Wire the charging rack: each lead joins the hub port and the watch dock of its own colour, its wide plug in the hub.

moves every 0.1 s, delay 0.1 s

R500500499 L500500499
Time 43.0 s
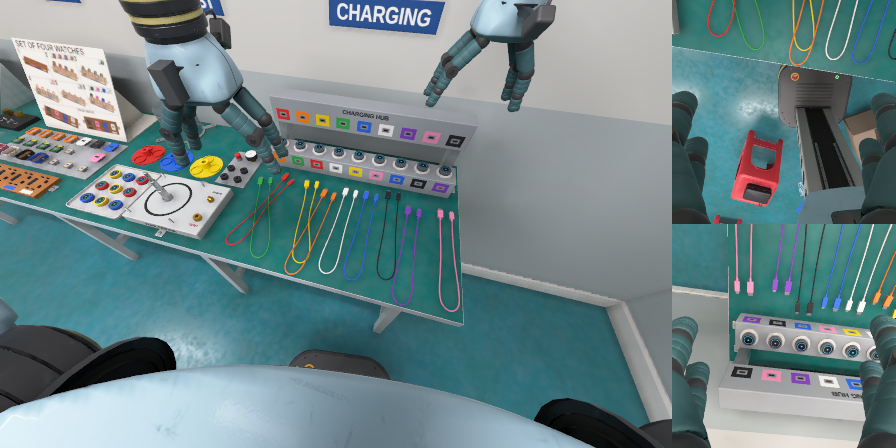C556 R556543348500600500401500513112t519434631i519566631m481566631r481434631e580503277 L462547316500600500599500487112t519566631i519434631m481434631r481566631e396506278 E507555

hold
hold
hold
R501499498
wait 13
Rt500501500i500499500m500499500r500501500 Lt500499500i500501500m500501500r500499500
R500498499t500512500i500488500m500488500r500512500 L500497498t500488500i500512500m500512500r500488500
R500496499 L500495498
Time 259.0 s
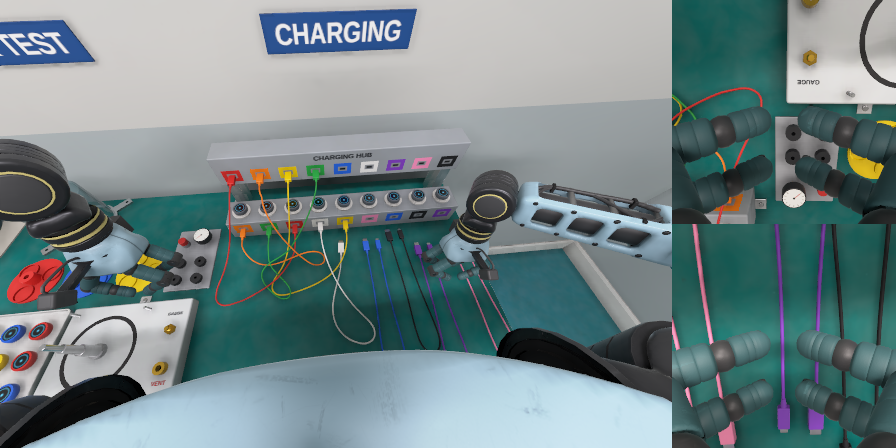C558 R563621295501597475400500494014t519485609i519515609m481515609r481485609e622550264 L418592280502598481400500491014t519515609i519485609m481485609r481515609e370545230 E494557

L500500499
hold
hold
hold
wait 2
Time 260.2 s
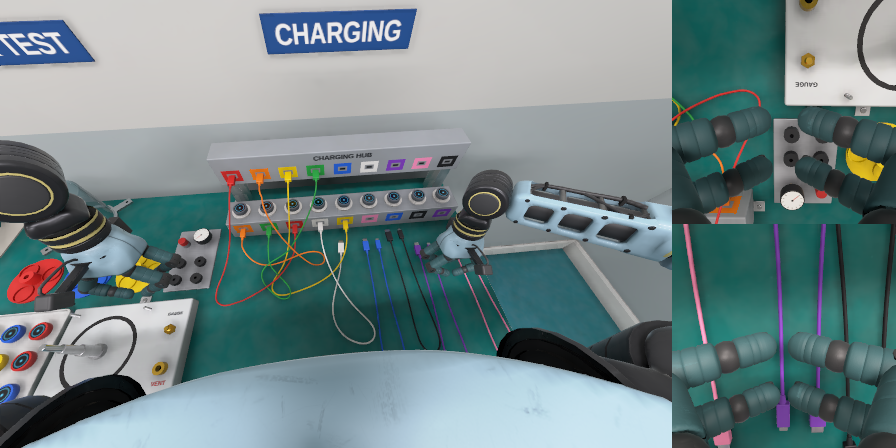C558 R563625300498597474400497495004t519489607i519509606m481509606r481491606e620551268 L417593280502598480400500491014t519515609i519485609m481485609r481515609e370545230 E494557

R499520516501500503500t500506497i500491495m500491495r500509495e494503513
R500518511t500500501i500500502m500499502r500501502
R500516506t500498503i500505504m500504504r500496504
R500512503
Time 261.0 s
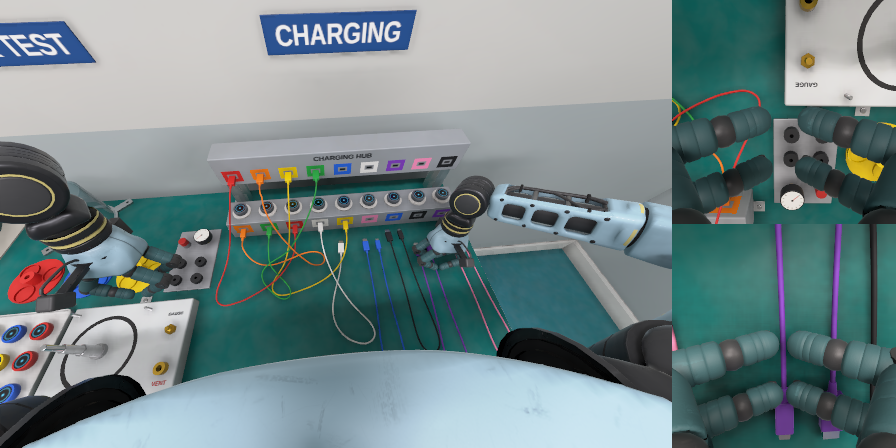C558 R562635307495597475400494495004t519489609i519510609m481509608r481491607e618554273 L417593280502598480400500491014t519515609i519485609m481485609r481515609e370545231 E494557

Rm500502502r500497503
hold
Rr500496504
R501500499m500503503
R501499499t500505500i500495500m500497502r500502503
R501498499r500503502
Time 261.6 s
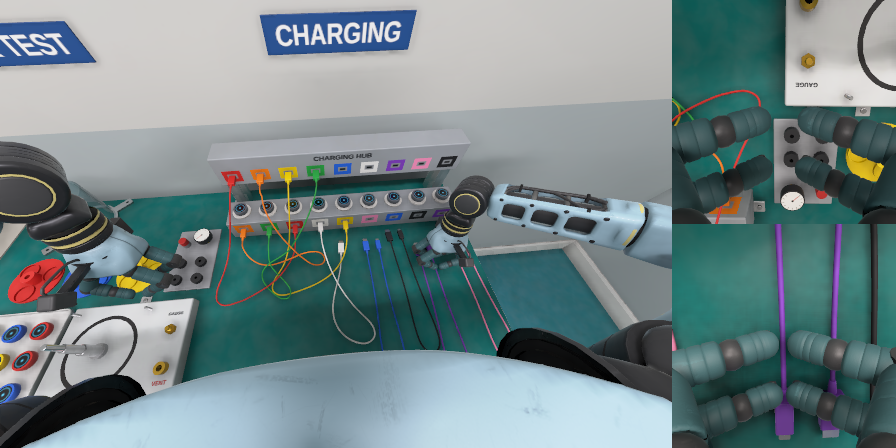C558 R562635307495597476400494495004t519490609i519510609m481509608r481491608e618553273 L418593280502598480400500491014t519515609i519485609m481485609r481515609e370545231 E494557

Rt500505499m500496500r500504501
Rt500502499i500498499m500497498r500502499
Rt500503498i500496497m500495497r500504497
Rr500504497
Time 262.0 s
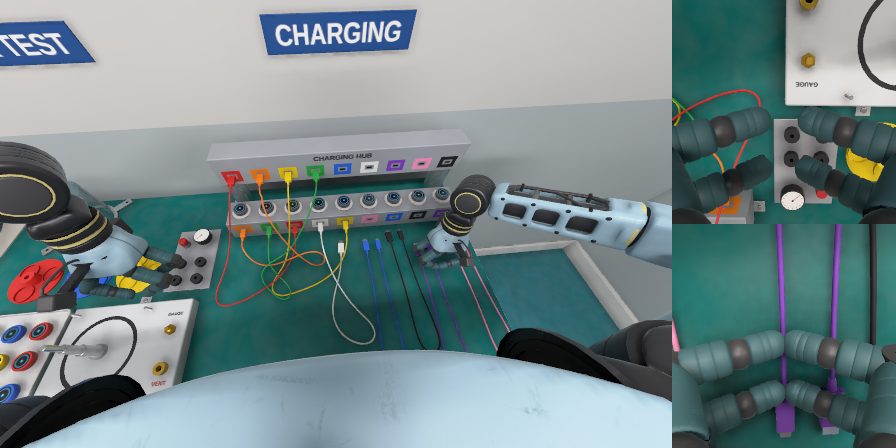C558 R562634307495597475400494495000t519494609i519507609m481508609r481493609e618553272 L418593280502598480400500491014t519515609i519485609m481485609r481515609e370545230 E494557

Ri500496497m500495497
R500499499
hold
R500499499
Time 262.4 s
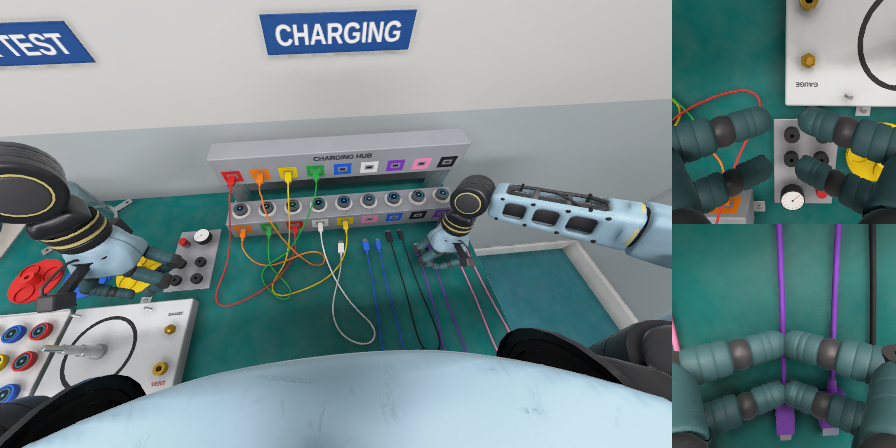C558 R562634307495597475400494495000t519494609i519506609m481506608r481494608e618553272 L418593280502598480400500491014t519515609i519485609m481485609r481515609e370545230 E494557

R500498499t500503498i500495497m500496497r500504498
Rm500495496r500505497
R500497499t500504497i500494496
R500493498i500493496m500494496r500506496
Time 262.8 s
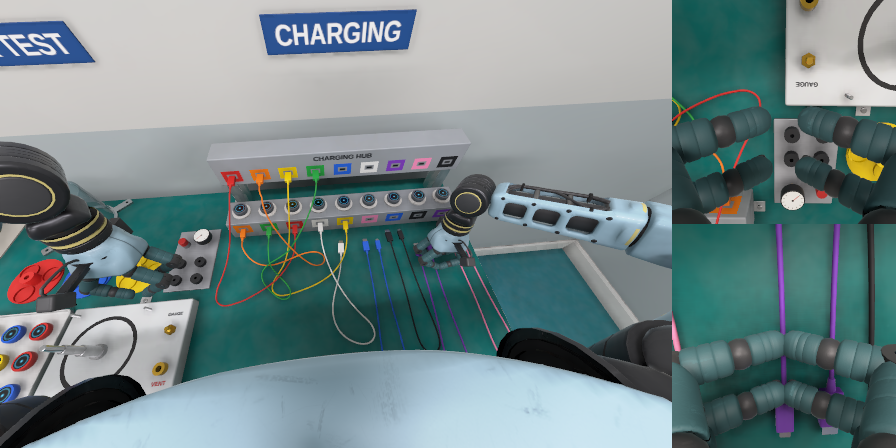C558 R562634306495597475400494495000t519494609i519506609m481506609r481494608e618553272 L418593279502598480400500491014t519515609i519485609m481485609r481515609e370545230 E494557

R500487497500500499500t500505496i500493495m500493495r500507495
R501479495500499497500i500492495
R501474492500499495500i500492494m500492494r500508494
R501474492500499495500t500506496
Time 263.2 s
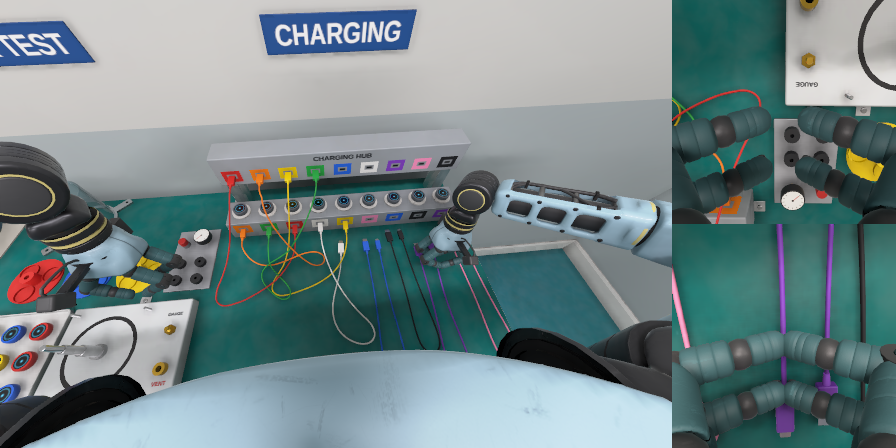C558 R562629305497597475400496494000t519494609i519505609m481506609r481494608e619552271 L418593279502598480400500491014t519515609i519485609m481485609r481515609e370545230 E494557

R501479494500499496500i500491493m500491493r500509493
R500487496t500506496
Rt500507495i500490492m500490492r500510492
Ri500489492m500489492
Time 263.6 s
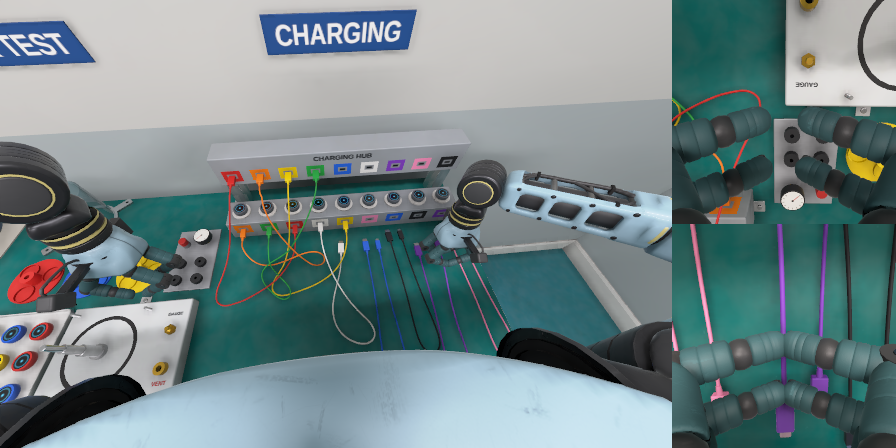C558 R563622304501597475400500493000t519495609i519505608m481506609r481494608e619551270 L418593280502598480400500491014t519515609i519485609m481485609r481515609e370545230 E494557

Rt500507494i500489491m500489491r500511491
Ri500488490m500488490
R502500500t500508494r500512490
R508500508t500508493i500487489m500487489r500513489
R517500517500500501500m500487488
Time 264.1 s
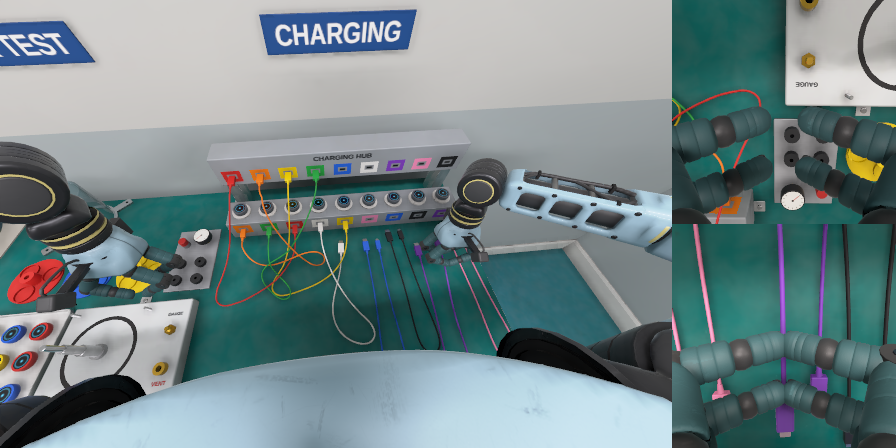C558 R564622304502597475400500493000t519495608i519505608m481506609r481494609e619551270 L418593280502598480400500491014t519515609i519485609m481485609r481515609e370545230 E494557

R525501529500499502500t500509493i500486488m500486488r500514488
R530503536500499502500m500486487
R524507535500499502500t500509492i500486487m500485486r500515487
R516509528t500510492i500485487r500515486
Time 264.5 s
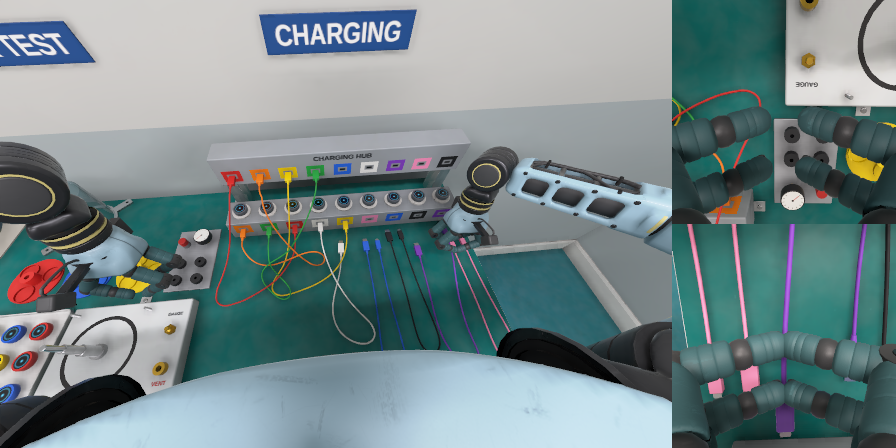C558 R572623316499597474400497492000t519495608i519505608m481506609r481494609e618551271 L418593280502598480400500491014t519515609i519485609m481485609r481515609e370545230 E494557

R507507517i500485486m500484485
Rt500510491r500516485
Ri500484485m500483484
R500500499t500511491r500517484
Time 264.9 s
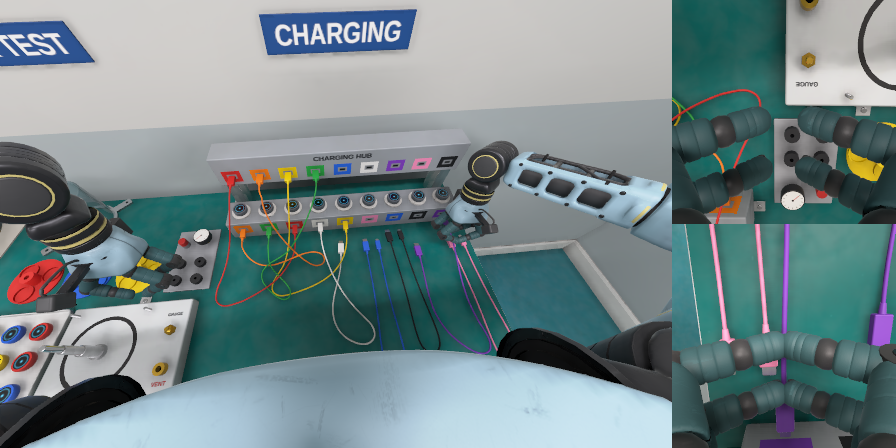C558 R574625320499597474400497492000t519495608i519505608m481506609r481494609e617552274 L418593279502598480400500491014t519515609i519485609m481485609r481515609e370545230 E494557

Rt500511490i500483484m500483483r500517483
R500500500i500483483m500482482r500518482
R499500505501500501500t500512490
R498499510501500502500t500512489i500482482m500481481r500518481
R499499511501500502500m500481480r500519481
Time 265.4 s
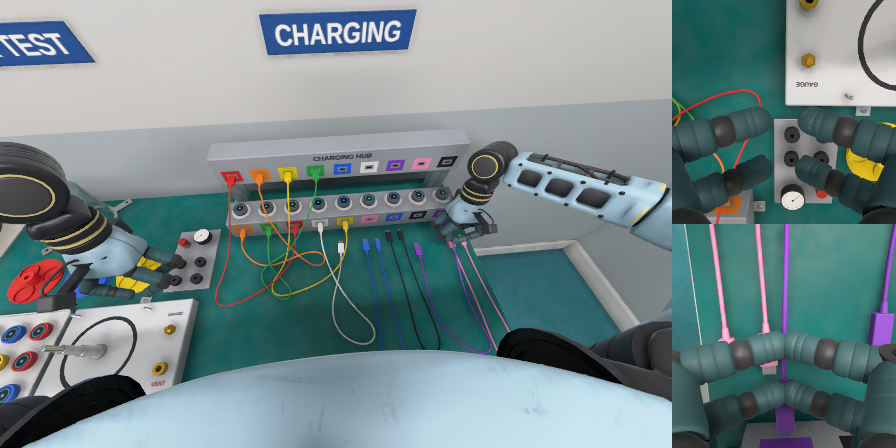C558 R574625321498597475400496492000t519495608i519505608m481506609r481494609e617552274 L418593279502598480400500491014t519515609i519485609m481485609r481515609e370545230 E494557

R499499509i500482481r500519480
R500500507
R499500506
R499500508
